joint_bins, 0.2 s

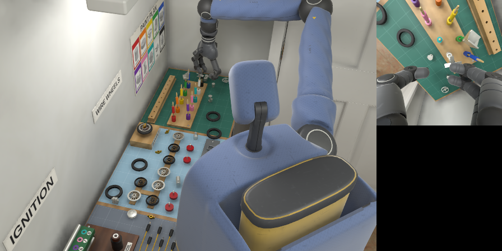R joints 120 39 -124 90 -76 22 128, 843 -335 127, 0 0 -100, 99 17 0, 40, tips 0 -32 159, 15 30 160, -15 31 161. Torso joints 559. Base. Camera -552 519 1249, 66 -36 -66, -47 -88 1

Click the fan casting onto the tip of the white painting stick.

126 127 128 128 128 127 128 69 128 128 128 128 128 128 128 128 128 128 128 128 128
